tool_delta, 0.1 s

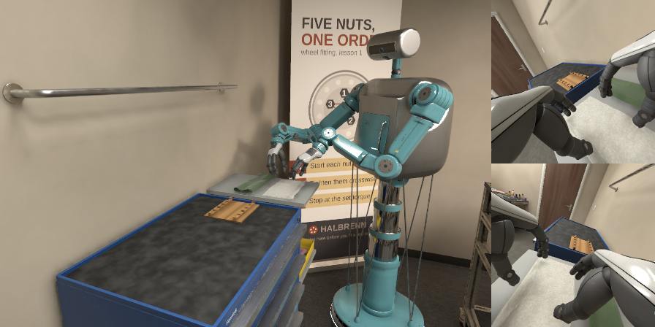R 154 401 1443, 23 93 -29, -63 -9 -77, 64, tips 15 7 125, 22 86 126, 4 86 125. L 225 402 1378, -35 92 16, 63 11 77, 64, tips 15 -7 125, 21 -86 126, 4 -87 125. Base. Camera 1439, 0 24 97, 100 1 0

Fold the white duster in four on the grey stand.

R497508512508505485499t500500500i500500500m500500500 L504507514504502484501t500500500i500500500m500500500 B500500500
